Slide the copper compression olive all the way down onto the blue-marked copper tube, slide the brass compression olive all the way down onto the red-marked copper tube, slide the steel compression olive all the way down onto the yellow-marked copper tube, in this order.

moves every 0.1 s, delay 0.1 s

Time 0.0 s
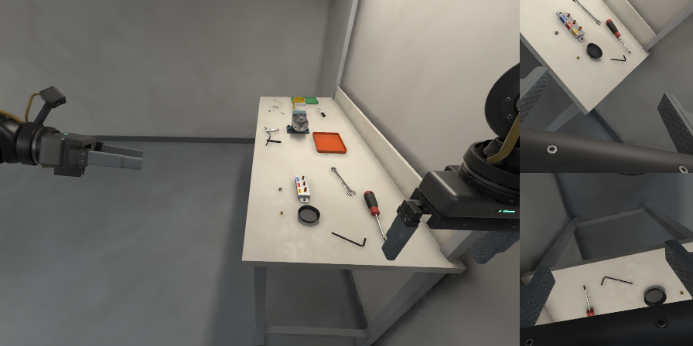C537 R564566288500600500400500504110e626493273 L446556334586540531547463420110e354566273

hold
R499501503501503500500e498498499
R497504508502507500500e496494498
R495506513503512501500e494494500
R494508517504516501497
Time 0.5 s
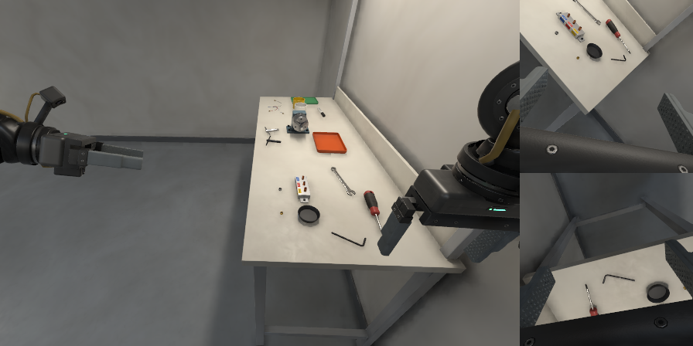C537 R563567290500600502400499510110e625492273 L446556334586540531547463420110e354566273

R493509520505519502500
R494510521505519502500
R494509521505519502500
R494509521506519503500
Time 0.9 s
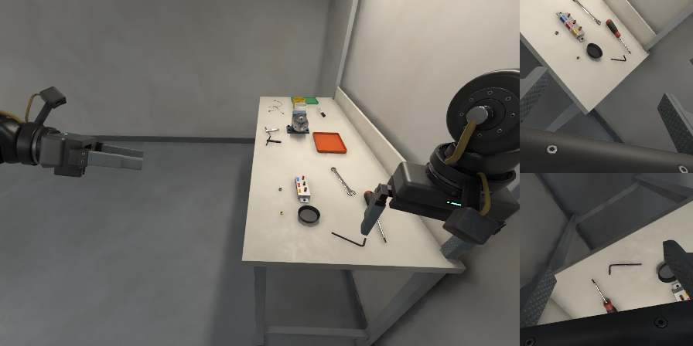C537 R560571298499600508406496535107e623492277 L446556334586540532547463420110e354566273

R493509521506519503500e492500508
R494509521505518503497e491495503
R494509521505518504500e490496504
R494508521505518504497e493501508
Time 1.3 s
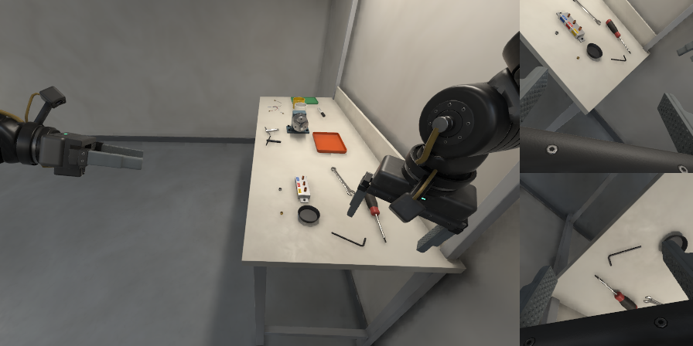C537 R558574307498599516419489558104e619492280 L446556334586540532547463420110e354565273

R495509521505518505500e494504510
R495509521505518505500e494506511
R495509521505519505500
R495508521505518505500
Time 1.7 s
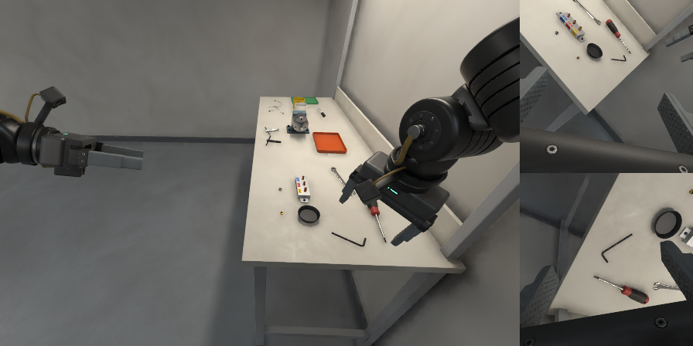C537 R555578316496597523438480576102e616493284 L446556334586540532547463420110e354565273

R495509521505518506500
R496509521505518506497
R496509521504518506500
R496508522504518507500
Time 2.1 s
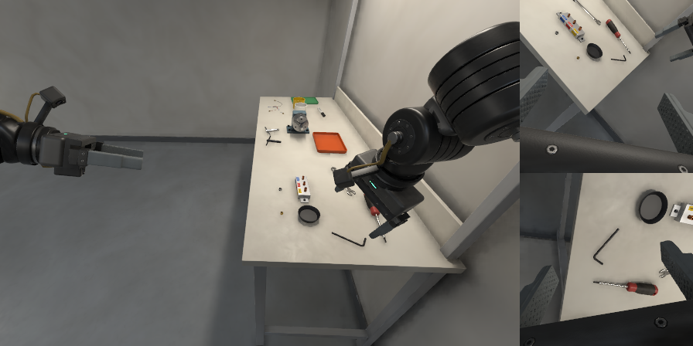C537 R554582324496595530461470587102e614497289 L446556334586540532547463420110e354566273

R496508522505518507497
R497508521505518507500
R497508521505517508500e496507508
R497508522505517508500
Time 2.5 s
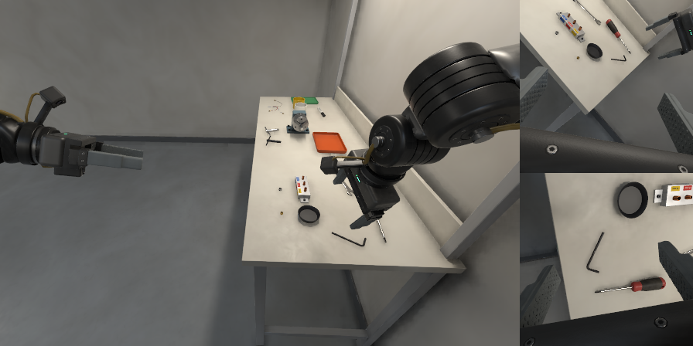C537 R552585333495593537488463592098e612501294 L446556334586540532547463420110e354566273

R497508522505517508500
R497508521504517509496
R498509521504517509500
R499508521504517509500
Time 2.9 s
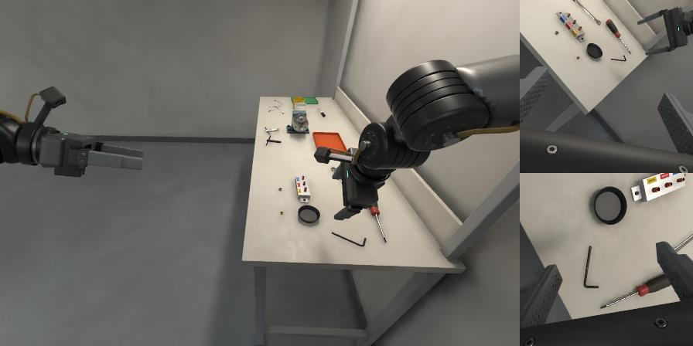C537 R551588342494590544515458589094e610505297 L446556334586540532547463420110e354566273

R498508521504517509500
R498508522504516510500
R498508522505516510500
R500508521505516511497
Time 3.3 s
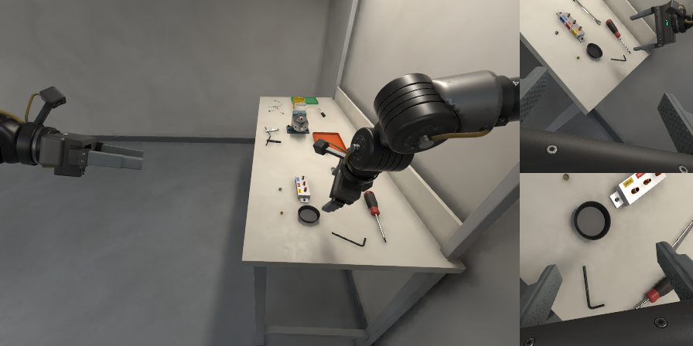C537 R550592351493587550541457581094e610510301 L446556334586540532547463420110e354566273

R499508521504516511500
R500508521504516511500e499511506
R499508521504516511500
R499507520504515511500
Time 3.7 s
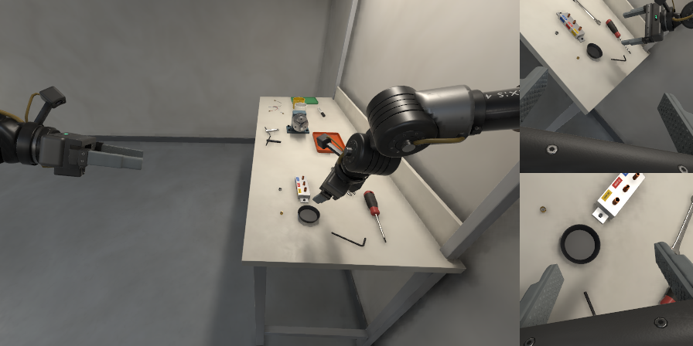C537 R550595359492582556564461566091e609515304 L446556334586540532547463420110e354565273

R500508520504515512500
R501508520504515512497
R501508521504515513500
R500508521504515513500
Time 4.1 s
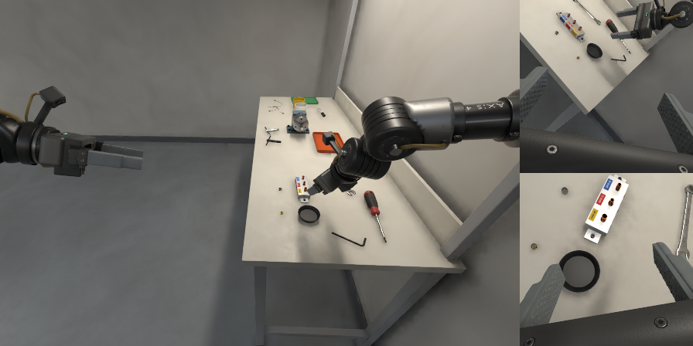C537 R550598368492578562582470548088e610521307 L446556334586540532547463420110e354565273

R500509520504514513500
R501508520504514513497
R502508520504514513500
R502508520504513514500
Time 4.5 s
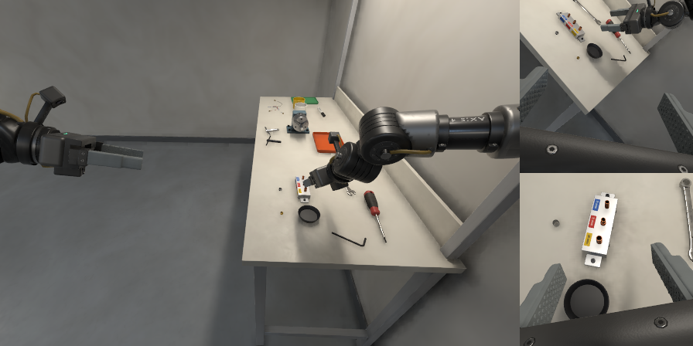C537 R550602376491573568594485529085e610528309 L446556334586540532547463420110e354565273

R501508517503511512500
R501505513502509509500
R500503507502505506500
R500501503501502503500
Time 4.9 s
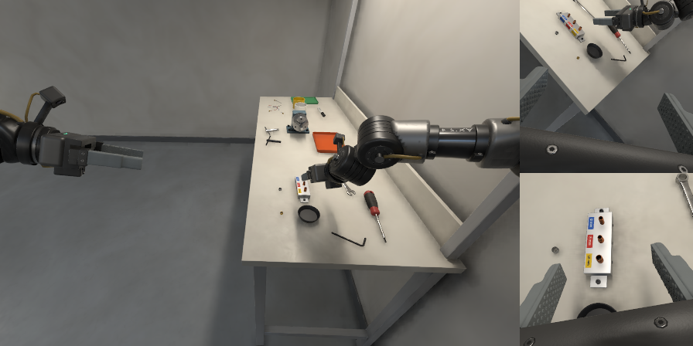C537 R550605383490569571599499514085e611534310 L446556334586540532547463420110e354565273

R500500500
hold
hold
R499502504500500500491e496498502
R497505509500500500467
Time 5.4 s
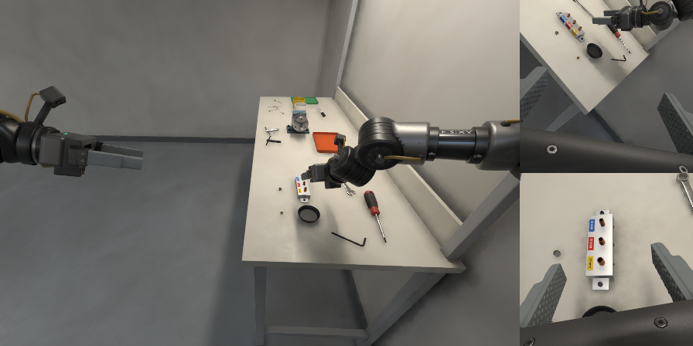C537 R550605383490569572599500514085e612535310 L446556334586540531547463420110e354566273

R494511518
R492516525500500500460
R490520531500500500460
R490522531501500500460
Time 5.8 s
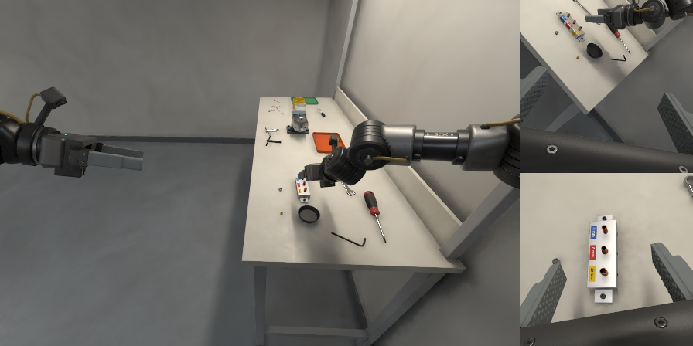C537 R548609390490569572599500514080e607538313 L446556334586540532547463420110e354566273

R492523524501499500460
R495521515501499500469
R498516507
R499511502
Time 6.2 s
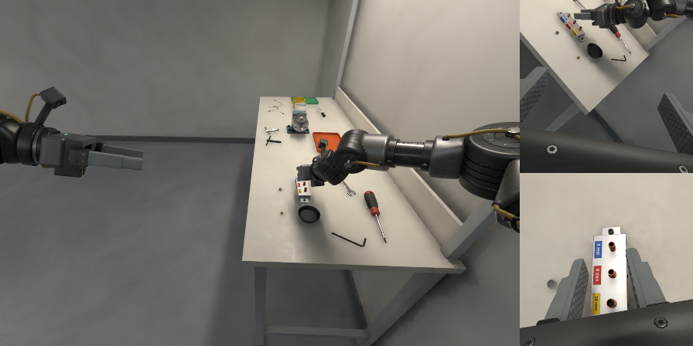C537 R545618400490569572599500514031e601546317 L446556334586540532547463420110e354566273

R500505500
hold
hold
hold
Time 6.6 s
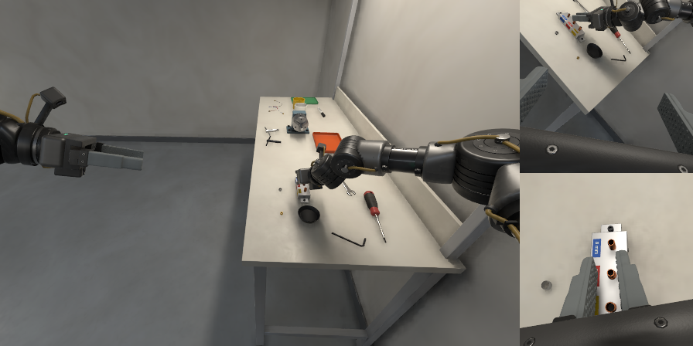C537 R545621400489568572599500515020e600548317 L446556334586540531547463420110e354566273

R501503500
R501507500
R501510500
R500509500500501500500
R500507500
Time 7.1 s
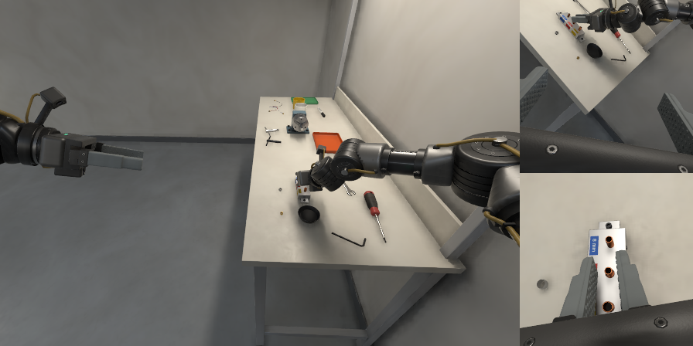C537 R545623400489568572599500515020e600550317 L446556334586540531547463420110e354566273

R499505500
R500502500
hold
R501500499500500500480
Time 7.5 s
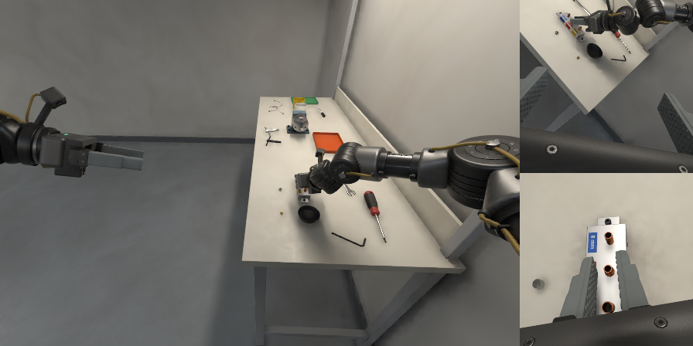C537 R545626400490568572599500514020e599551317 L446556334586540531547463420110e354566273

R500500499
hold
hold
hold
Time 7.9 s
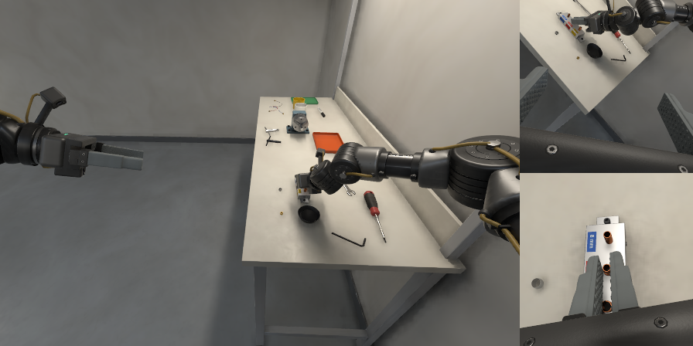C537 R545626400490568572599500514009e599551317 L446556334586540531547463420110e354566273

hold
R500496500
R500492500
R500488500
R500488501499500500500
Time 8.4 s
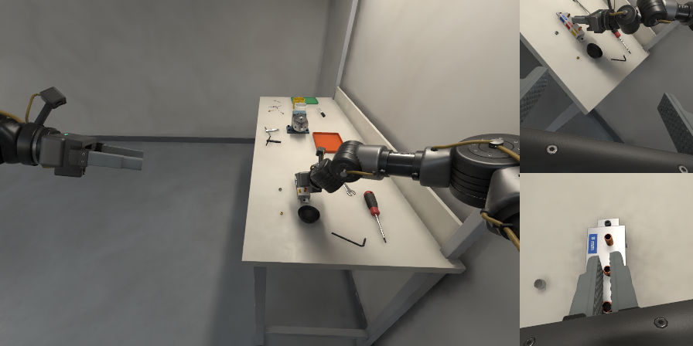C537 R545624400490568572599500514009e600551317 L446556334586540531547463420110e354566273

R500488503497500500500
R501490506494500499500
R502495512490500498500
R503500516489501498500
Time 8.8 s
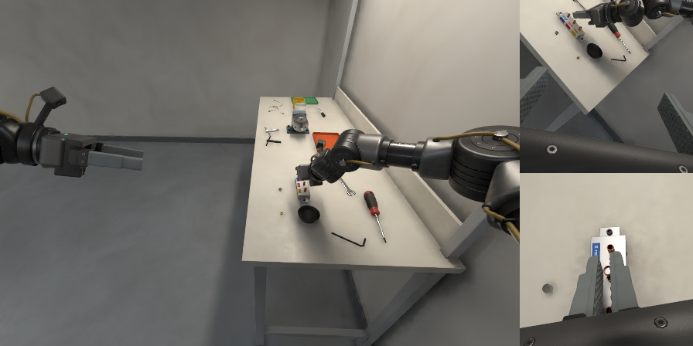C537 R545620402490572568599500514009e598547318 L446556334586540532547463420110e354566273

R502503514491501499500
R501505507494500499500
R501504502497500500500
hold
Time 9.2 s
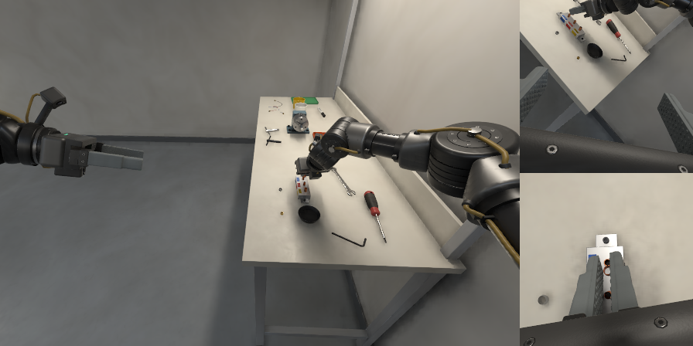C537 R546621406492580559599500513009e590547320 L446556334586540531547463420110e354566273

hold
hold
hold
R499500504
R498500507
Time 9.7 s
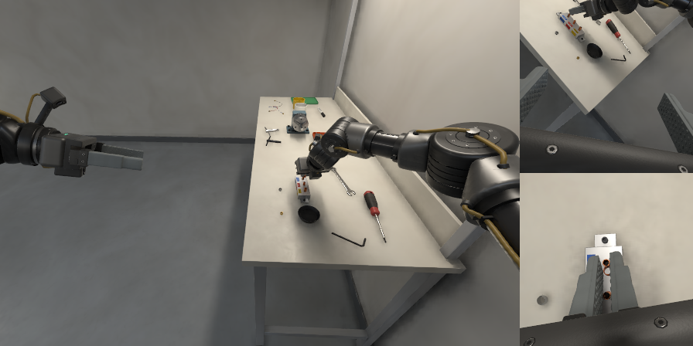C537 R546621407492580559599500513009e589547320 L446556334586540531547463420110e354566273

R498501507
R498501505
R499502503
R500502501
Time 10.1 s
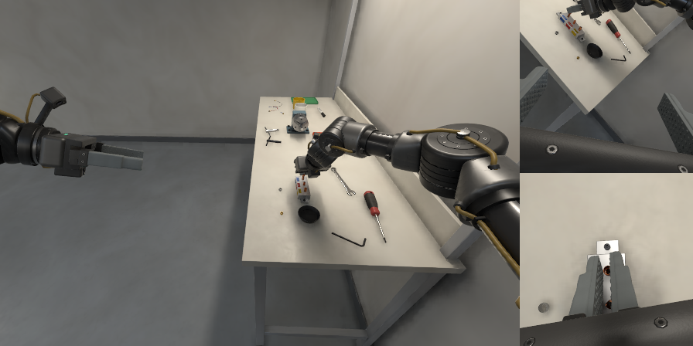C537 R545622409492580559599500513009e587548321 L446556334586540531547463420110e354566273

R501503499
hold
R500501499502500500500
R500500499504500500500
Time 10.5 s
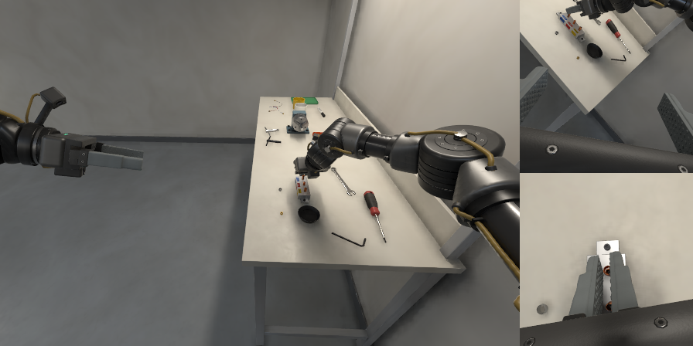C537 R545623409492580559599500513009e586549321 L446556334586540531547463420110e354566273

R500501498508500501500e513500498
R500501499510500502500
R500501499511500502500
R500501499510500502500
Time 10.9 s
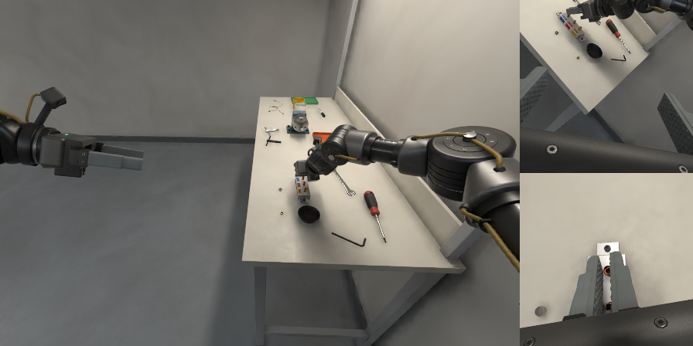C537 R545623409491574567599500513009e591549320 L446556334586540531547463420110e354566273

R500502500
R500502500502500500500
hold
hold
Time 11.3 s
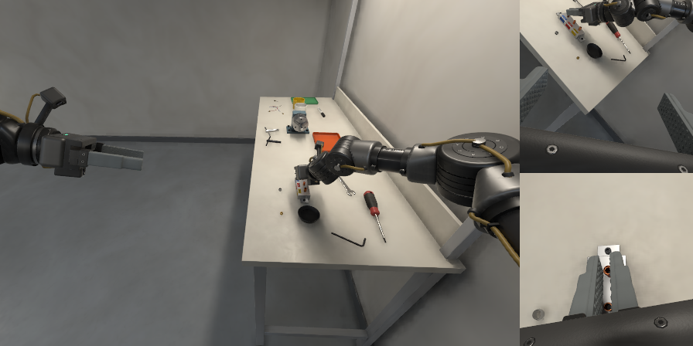C537 R545623409490567573599500513009e595551319 L446556334586540532547463420110e354566273

hold
R500500500
hold
R500501500
R500503500
R500505500499500500500
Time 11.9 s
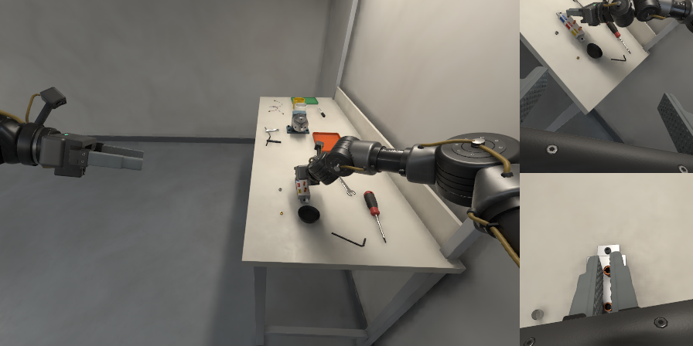C537 R545624409491567573599500513009e595551319 L446556334586540531547463420110e354566273

R500505500
R500504500
R500503500
R500502500
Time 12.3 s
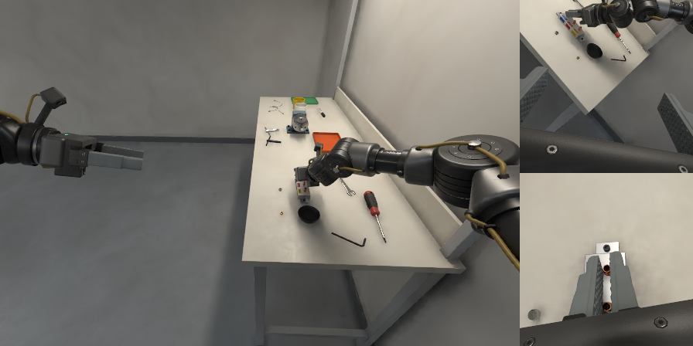C537 R545625409491568573599500513009e594552319 L446556334586540531547463420110e354566273

R500501500
R500500500500500500510
R500500500
hold
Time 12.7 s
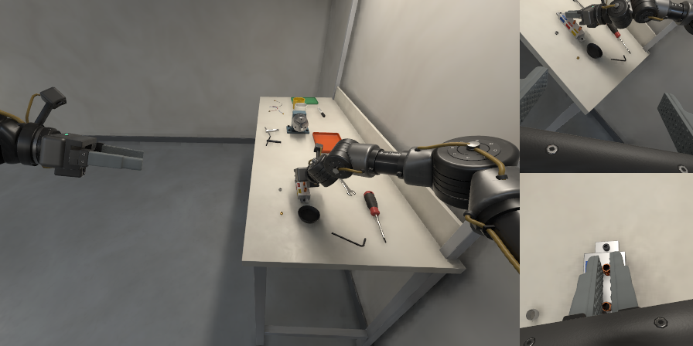C537 R545626409491568573599500513009e594553319 L446556334586540531547463420110e354566273

hold
hold
hold
R500494500
R500488499
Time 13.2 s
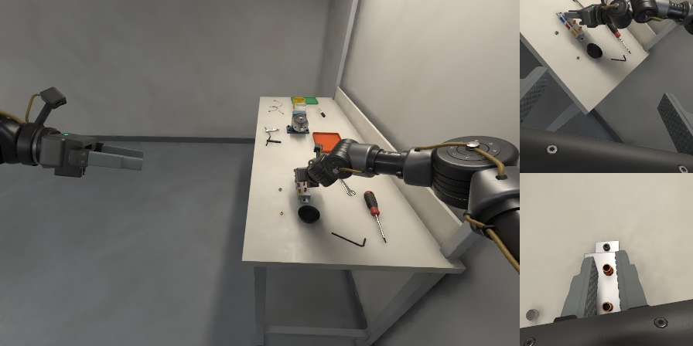C537 R545626409491568573599500513019e594553319 L446556334586540531547463420110e354566273

R498483497500499500500
R496484492
R490490483500498500500
R484498473499496500500
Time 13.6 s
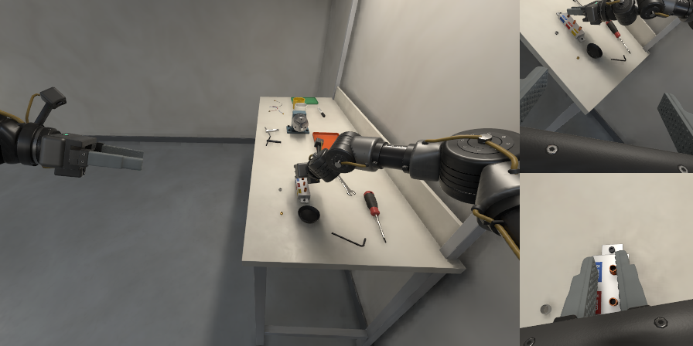C537 R544620407490568573599500514019e595549319 L446556334586540531547463420110e354566273

R478504464499495500500
R475506459499495500503
R473506455499494500500e500496500
R473506455499494499500
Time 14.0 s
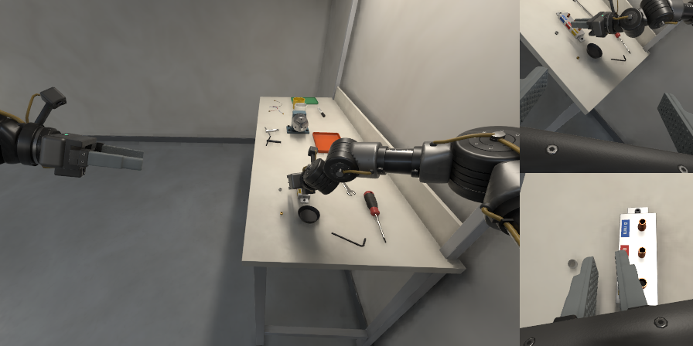C537 R535621392485569571598500521019e598547318 L446556334586540531547463420110e354566273

R474505457499494499500
R475505460498494500500
R479508466498495500500
R485511475499496500500
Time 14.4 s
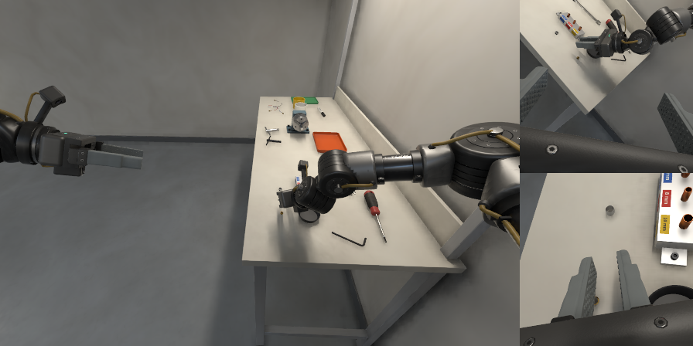C537 R525623375479570569596500529022e596546318 L446556334586540531547463420110e354565273

R491512485
R496511494
R499506499500499500500
hold
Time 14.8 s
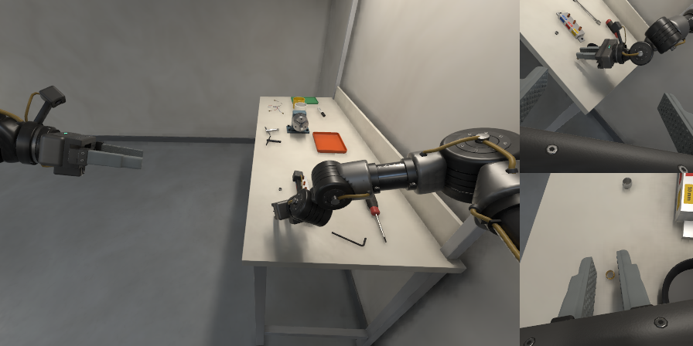C537 R521627369478570568595500531022e594549319 L446556334586540531547463420110e354565273

hold
hold
R499503499
R499506499
R499508499
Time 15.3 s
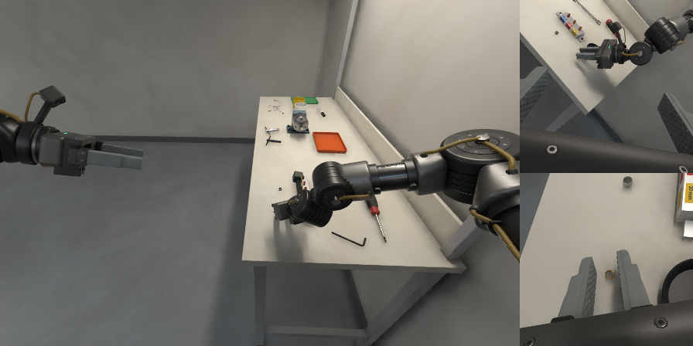C537 R521628369477570568595500532022e595550319 L446556334586540531547463420110e354565273

R500507499
R500505499
R501503500
hold
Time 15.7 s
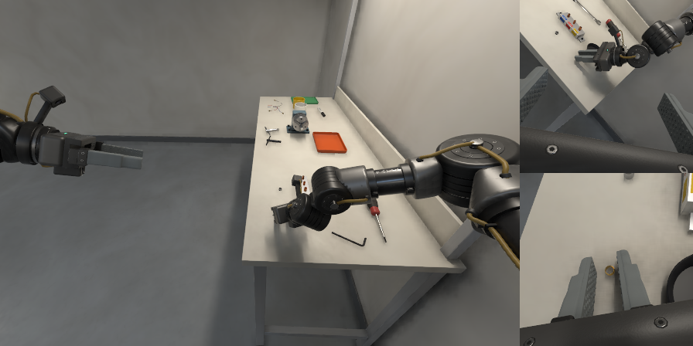C537 R521630369477570568595500532022e594552319 L446556334586540531547463420110e354565273

hold
hold
R500500500500500500478
hold
hold
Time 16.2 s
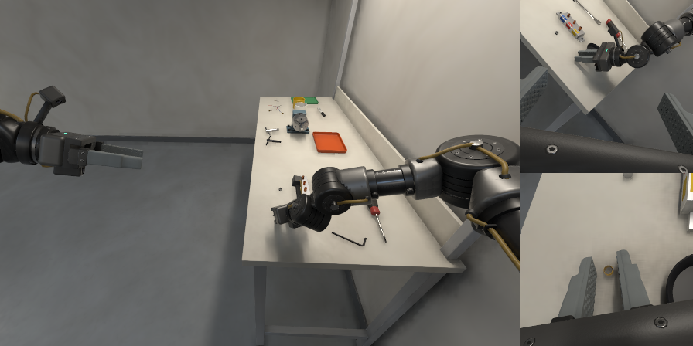C537 R521631369477570568595500532021e594552319 L446556334586540531547463420110e354565273

hold
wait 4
R500494500499501500500
R500486500498502500500
R502476502497503499500e493477501
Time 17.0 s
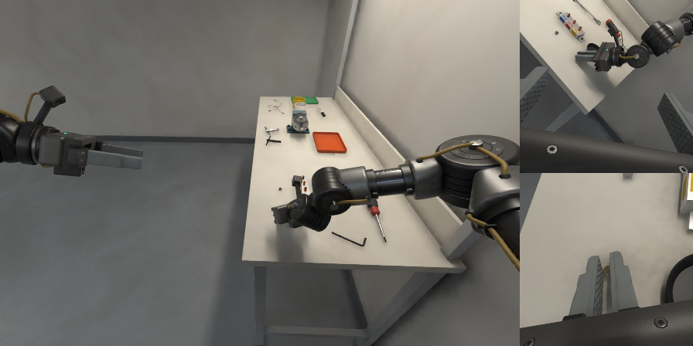C537 R521630369478570567595500532009e594552319 L446556334586540531547463420110e354565273

R505471505497503499500e495473500
R513475515496504499500
R522484525496505499500
R530494534495505499500
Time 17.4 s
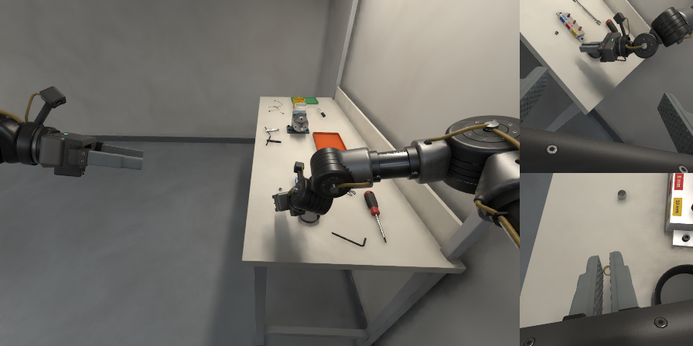C537 R524621372481573565596500527009e594543319 L446556334586540532547463420110e355566273

R533498539495505499500
R534500540495506499500
R532499537495506499500
R528500532496505499500
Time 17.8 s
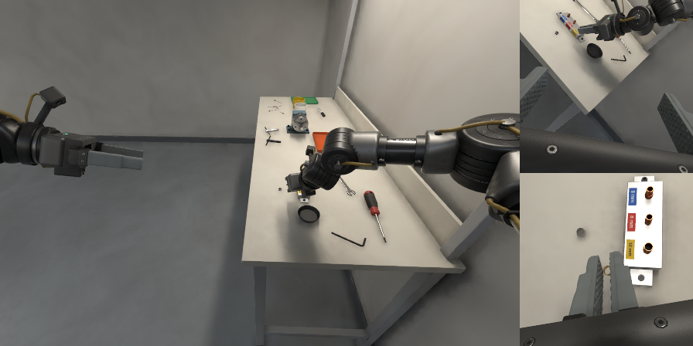C537 R536619387487578561598501520009e596542318 L446556334586540532547463420110e354566273

R522501526497504499500
R514505516
R507506508499501499500
R502505502
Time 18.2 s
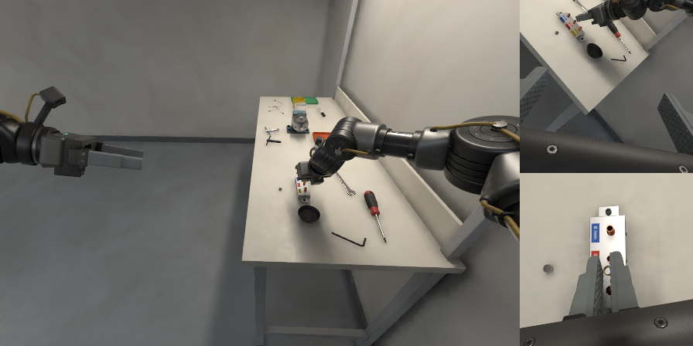C537 R545620397491581558599500514009e595544318 L446556334586540532547463420110e354566273

hold
hold
hold
R499500503
